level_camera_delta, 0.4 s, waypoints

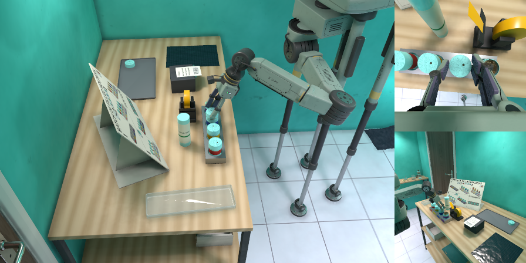R 46 925 1067, -43 90 -5, -12 0 99, 49. Base. Camera 1031, -1 70 71, 100 2 0

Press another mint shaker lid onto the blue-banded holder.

R500521500500500500490 B500500500
